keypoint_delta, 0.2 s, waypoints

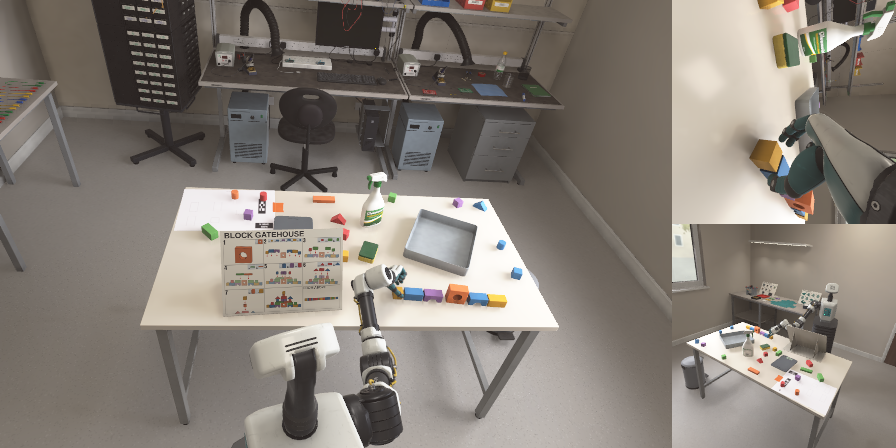R 361 1213 1122, 63 77 0, 0 0 100, 51, tips 15 13 124, 23 80 126, 7 80 125, -10 41 64, -21 39 59. Base. Camera 1256, 6 63 77, 100 -10 0

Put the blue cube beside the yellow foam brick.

R492462512488512506481512506t500500500i500501500m500501500r500500502l500500500 B500500500
